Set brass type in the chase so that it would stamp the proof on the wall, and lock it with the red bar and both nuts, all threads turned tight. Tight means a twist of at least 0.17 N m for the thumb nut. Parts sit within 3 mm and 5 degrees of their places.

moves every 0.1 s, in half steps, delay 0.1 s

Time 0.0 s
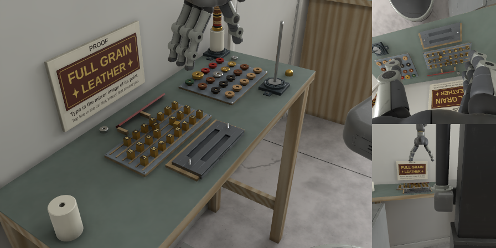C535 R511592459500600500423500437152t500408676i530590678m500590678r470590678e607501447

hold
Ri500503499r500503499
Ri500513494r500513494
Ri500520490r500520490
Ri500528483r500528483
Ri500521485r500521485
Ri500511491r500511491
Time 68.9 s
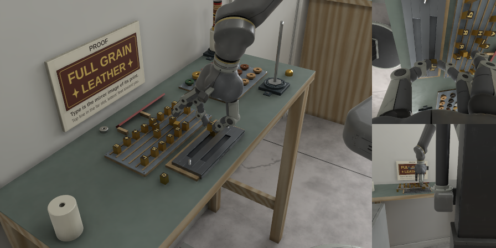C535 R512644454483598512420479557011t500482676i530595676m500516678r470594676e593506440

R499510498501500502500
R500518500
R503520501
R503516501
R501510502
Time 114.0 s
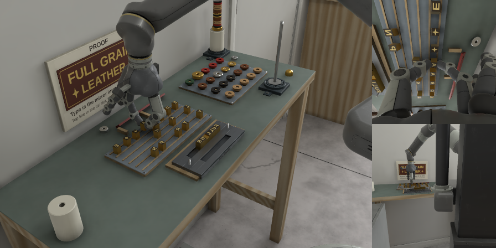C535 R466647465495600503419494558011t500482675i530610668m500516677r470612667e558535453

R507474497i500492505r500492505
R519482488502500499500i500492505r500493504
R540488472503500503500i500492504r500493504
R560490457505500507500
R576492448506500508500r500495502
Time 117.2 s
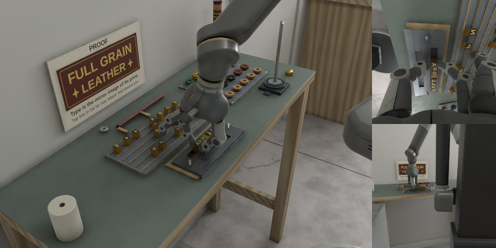C535 R502650441486599510421483558011t500482675i530595676m500516677r470594676e582511438

hold
hold
hold
Rt500504499m500493498
Rt500499500m500499500
Rt500498500m500501500
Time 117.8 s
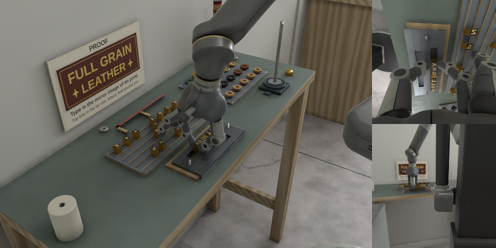C535 R502650441488599509420485558012t500482675i530595676m500517678r470594676e581512439

Rt500497500m500502499
hold
Ri500502499r500502499
R500496500t500497500i500504498r500504498
R500488500
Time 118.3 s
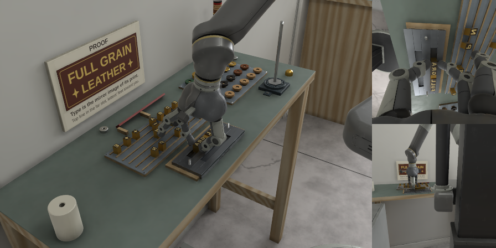C535 R502650441488599509420485558016t500480675i530596676m500519677r470595676e581512439

R500480500i500504498r500504498
R502474499t500499501i500513493m500501501r500515492
R499476503500498500500i500520488r500517491
R494480507499492498500i500519487m500501501r500520488
R483488516498476494500i500513490r500514490
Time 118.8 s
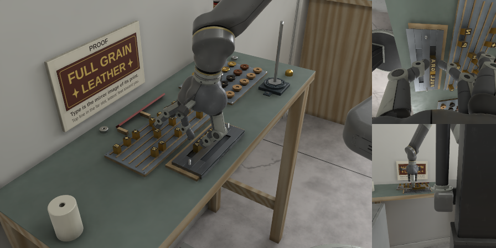C535 R502644441487599509419485557019t500477676i530613666m500520678r470612667e584510440

R467496529496454491500i500508494r500509493e478520551
R457500542495438489500i500505496e466530562
R449500548495430489500r500504496
R448500546497426493500r500502498
R448500546500424494500r500502498
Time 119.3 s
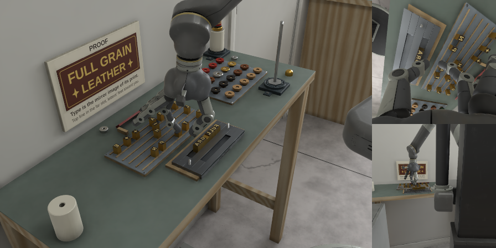C535 R491643451494600501401494510020t500477676i530624658m500520678r470623659e575518454

R449500548500424496500r500504496
R448500546500426500500r500504496
R453498544501430502500
R460496539501436502500
R469498528499452503500r500503497
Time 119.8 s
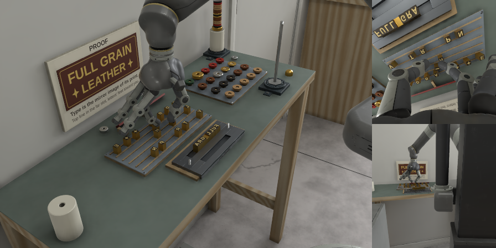C535 R478643463497600498417496444020t500477676i530624657m500520678r470622659e567529466

R481500517499472503500
R491502508501488502500r500504496
R498506501501496502500
R500508500
hold
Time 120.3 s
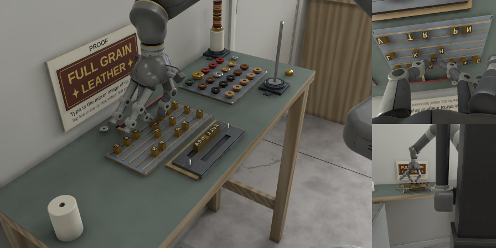C535 R474644466496600496430495429020t500477676i530624657m500520678r470622660e566532468

R500502500
hold
hold
hold
R500514500
R498528501
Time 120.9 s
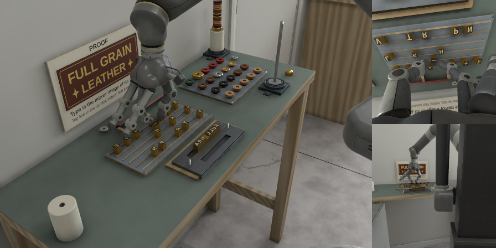C535 R474644466496600497430495429020t500477676i530624657m500520678r470622660e565533468

R498530501
R498520501
R500510500
R502506499
hold
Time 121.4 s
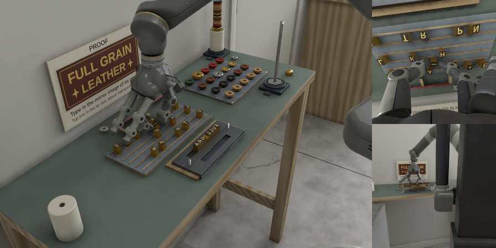C535 R473650466496600497430495429020t500477676i530624657m500520678r470622660e564535469

hold
hold
Rt500505500m500495500r500503497
hold
Rt500505500m500495500
Rt500501500m500499500
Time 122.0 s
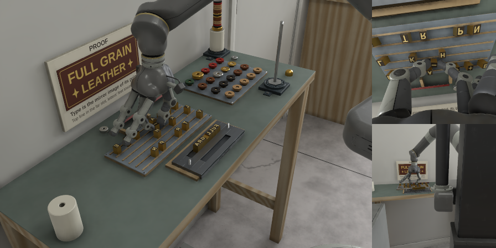C535 R473650466496600496430495429013t500481676i530624657m500517679r470621661e564535469

Rt500504498i500498502m500493497r500503497
Rt500507497i500493506m500488495r500499501
Rt500510496i500493506m500485494r500495504
Ri500492506r500493506
R500494500i500492506r500492506
R500486500i500492506r500493505
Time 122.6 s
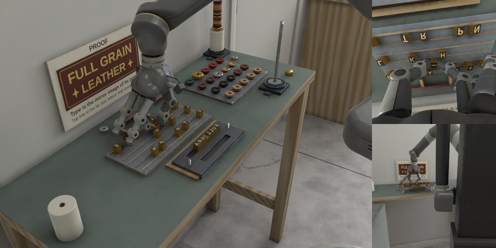C535 R473650466496600496430495429011t500482676i530615665m500516678r470613667e564535469

R500476500i500492505
R500470500i500492505r500499501
R502472499500504500500i500492505
R506480493499510498500i500492505
R516486482501524497500
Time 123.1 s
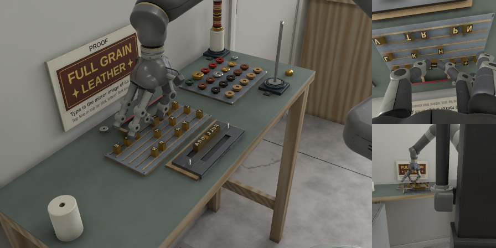C535 R474644465496600496427495432011t500482676i530603673m500516678r470608670e566532467

R528490469501544497500
R538492456500560500500
R542496452500568500500
R546498450499574503500
R549498447498576505500
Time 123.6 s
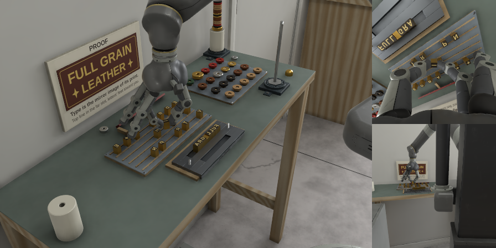C535 R484642454495600499402495481011t500482676i530599675m500516678r470608670e572522457

R550498448499572509500
R548498449502570510500
R544500451503568512500
R541500452505562513500
R536500461505550511500
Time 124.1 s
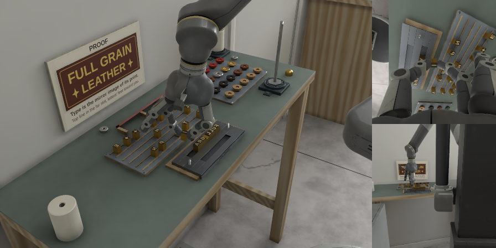C535 R496642441486599508412484544011t500482676i530599675m500516678r470608670e583511441

R522500475503532507500
R511502489503516503500
R503506497
R502508499500500500500
R501506502
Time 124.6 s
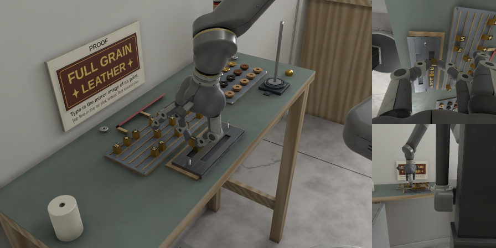C535 R500643437483598512420479557011t500482676i530599675m500516678r470608670e585510436

R500504500
hold
R500500500
hold
hold
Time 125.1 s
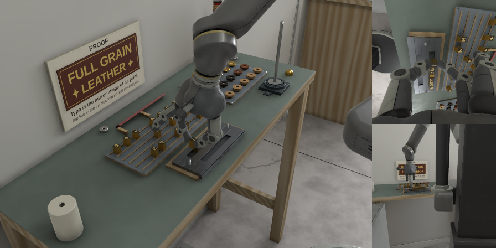C535 R500644437483598512420480557011t500482676i530599675m500516678r470608670e584510436

R500510500501500502500
R501520502
R503522501
R501518502
R501512502
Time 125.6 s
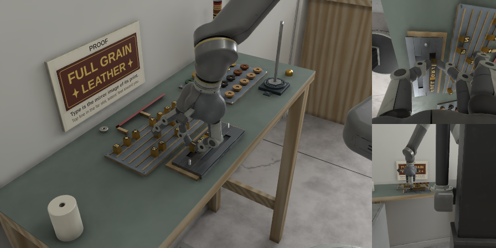C535 R500648438483598512421479557011t500482676i530599675m500516678r470608670e582511436

R502506499
hold
R504502498499500498500
R503502501496500495500
R500504504494500492500
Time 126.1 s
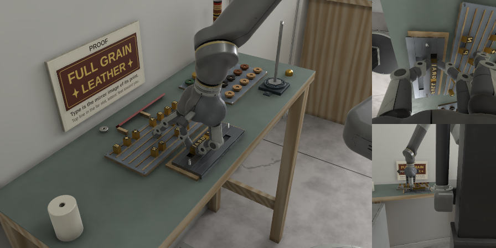C535 R500649438484598511420481557011t500482676i530599675m500516678r470608670e581512437

R498504505494500492500
R497502503495500493500
R499502503
hold
hold
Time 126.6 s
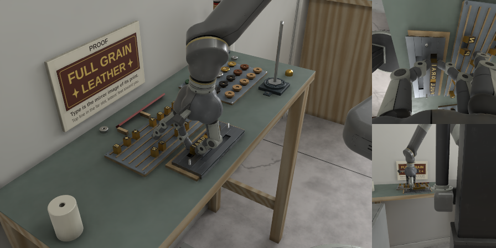C535 R500650438489599508419486558011t500482675i530599675m500516678r470608670e579513439

Rt500504498m500493497
Rt500499500m500499500
Rt500498500m500501500
Rt500497500m500502500
Rt500496500m500502499
hold
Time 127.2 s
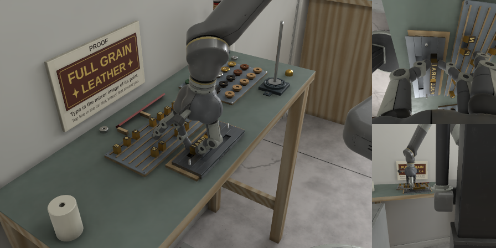C535 R500650438489599508419486558015t500481675i530599675m500519678r470608670e579513439

hold
Rt500497501
R500496500t500497501
R500488500
R500480500i500506497r500504497
R500474500i500514491r500509493
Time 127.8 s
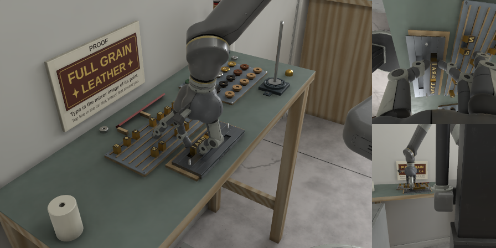C535 R500648438489599508419487558019t500477675i530599675m500520677r470608670e580512439

R496474502i500518488m500501500r500509493
R490480502i500515489r500511492
R474488500498498496500i500511491r500509493
R452496499496496495500i500507494
R435500499496496495500i500505495r500503497
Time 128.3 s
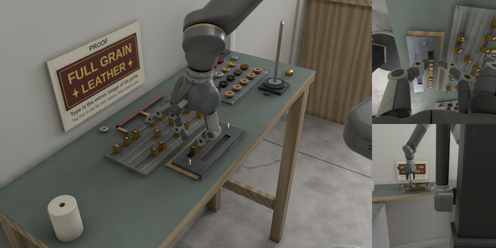C535 R496643438490599507419488557020t500477676i530620661m500520677r470622659e578514441

R426500499496494495500i500503497
R428498498496494495500
R435498499498494494500
R450498500498496496500
R470498500
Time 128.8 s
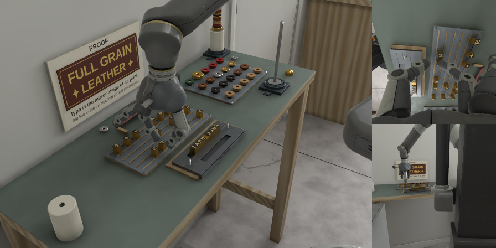C535 R477643438496600503415495553020t500477676i530624657m500521677r470624657e565525443

R487500499
R498506501
R500508500
hold
R500502500
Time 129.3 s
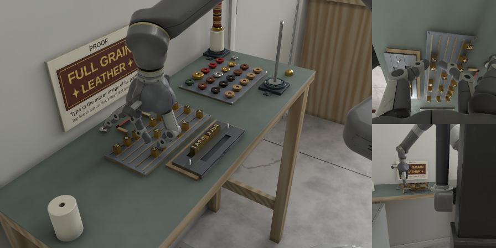C535 R474644438496600503415495553020t500477676i530624657m500521677r470624657e563526443

hold
hold
hold
R501514502
R501528502
R501528502
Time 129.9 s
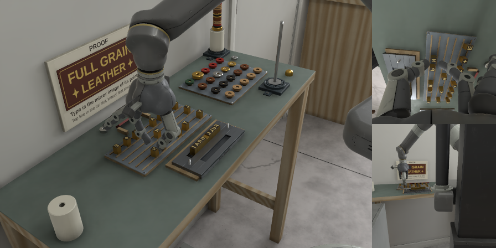C535 R475646438495600503415495553020t500477676i530624657m500521677r470624657e562527443

R500520500
R500510500
R500506500
hold
hold
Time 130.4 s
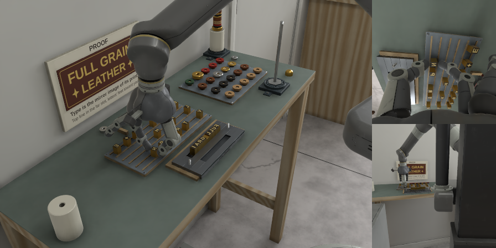C535 R474650438496600503415495553020t500477676i530624657m500521677r470624657e561529443

hold
Rt500504500m500496500
hold
Rt500504500
Rt500504500m500496500
Rt500501500m500499500
Rt500503499i500498502m500494498r500498502
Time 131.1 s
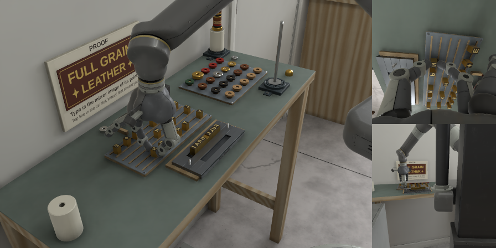C535 R474650438495600503415495553014t500481676i530624657m500517678r470624657e561529443

Rt500507497i500495505m500489495r500493506
Rt500509496i500492506m500486494r500493506
R500494500i500492506m500488495r500492506
R502486499t500509497i500492506m500487495r500492506
R502476499i500492505r500492506
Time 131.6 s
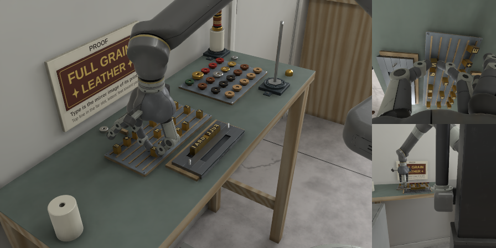C535 R474649438495600503415495553011t500482675i530615665m500516677r470615665e562528443

R501470502i500492505r500492505
R504472500i500492505r500492505
R514480498501502502500i500492505r500492505
R536486493502504506500i500492505r500492505
R565488490507504510500i500491504r500493504
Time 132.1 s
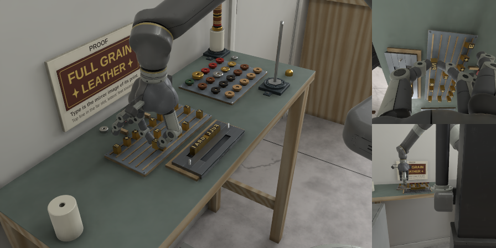C535 R478643437493600504416492554011t500482675i530603672m500516677r470603673e567523442

R586492487510506513500i500493504r500496502
R587496485510506513500
R569500488507504510500i500497501r500498501
R541500494504504505500
R518504497503502501500
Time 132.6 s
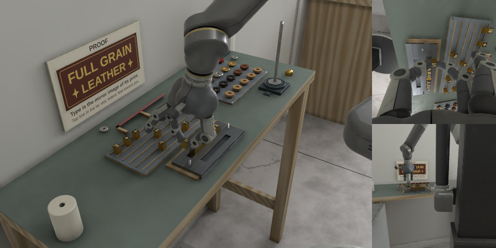C535 R497642435483598511420480557011t500482675i530594676m500516677r470598675e583510436

R506508500
R502508499
R498504501
R498502501
hold
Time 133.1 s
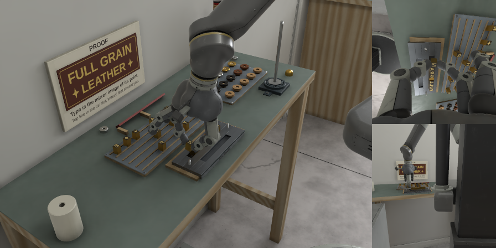C535 R497644434483598512420480557011t500482675i530594676m500516677r470597676e583511435

hold
hold
R501510502
R502520504
R503522503
R503518503
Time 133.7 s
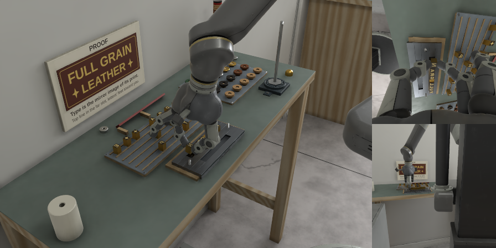C535 R498647435483598512420480557011t500482675i530594676m500516677r470597676e581512435

R503512503
R503506501
R502502499
R504502498499500498500
R501504502496500495500
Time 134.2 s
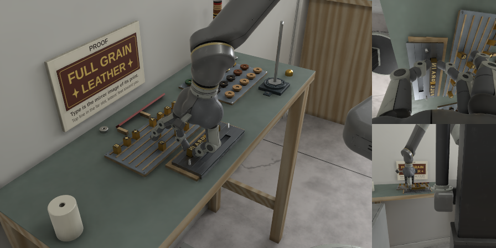C535 R498649435484598512420480557011t500482675i530594676m500516677r470597676e580512435

R497504503494500492500
R497502503494500492500
R499502503495500493500
hold
hold
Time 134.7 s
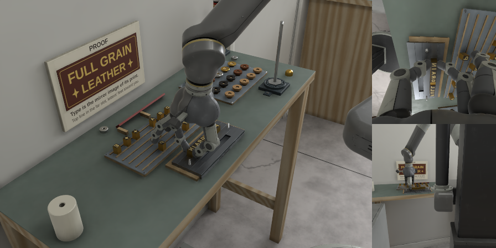C535 R498650436490599507419487557011t500482675i530594676m500516677r470597676e578514439

hold
Rt500504499m500493498
Rt500499500m500499500
Rt500498500m500501500
Rt500497500m500502500
Rm500501499
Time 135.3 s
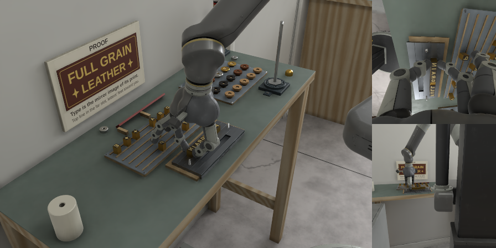C535 R498650436490599507419487557014t500481675i530594676m500518678r470597676e578514439

Ri500502499r500502499
Rt500498500
Rt500497500
R500496500
R500488500t500497501
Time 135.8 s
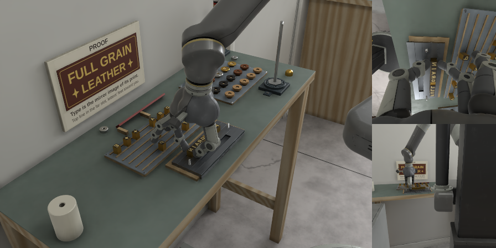C535 R498650436490599507419487557017t500479675i530596675m500519677r470599675e578514439

R500480500t500499500
R500474500i500512494m500501501r500511494
R497476503t500500501i500516491r500516490
R490482507i500520488m500501501r500515491
R472488516499500498500i500517489m500501500r500511492
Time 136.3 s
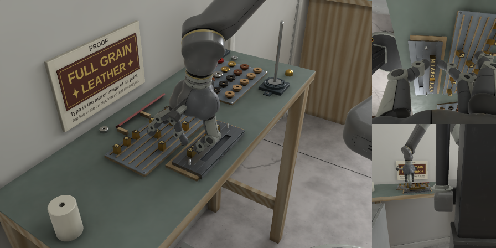C535 R498644436489599507419487557019t500477676i530608669m500520678r470611668e580512439

R446494532498500496500i500512491r500510492
R427500544497500497500i500507494r500505496e451540534
R419502550497500497500r500505496
R416500553497500497500r500504496
R413498552497500497500i500501499
